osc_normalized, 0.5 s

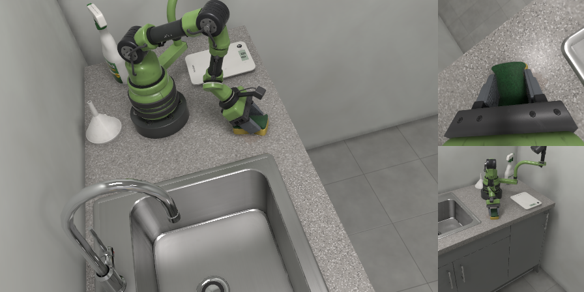R 291 85 936, 51 22 -83, 36 -93 -3, 47. Camera 791 -640 1828, -45 50 -74, 83 53 -15

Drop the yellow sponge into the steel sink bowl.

[-0.061, 0.002, 0.001, -0.003, 0.002, 0.022, 0.05]
